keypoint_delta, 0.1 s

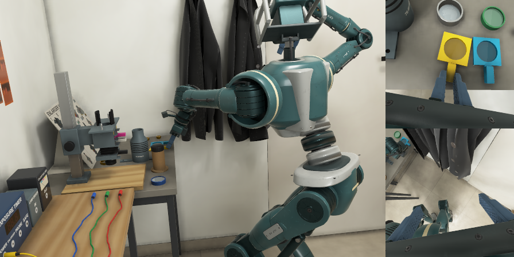R 395 140 1630, -33 91 27, 64 1 77, 110. L -151 545 1666, -50 87 5, 11 0 99, 15. Base. Camera 562, -2 27 96, 100 7 0

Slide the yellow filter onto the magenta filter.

R500500500 L500496500499500492501500508
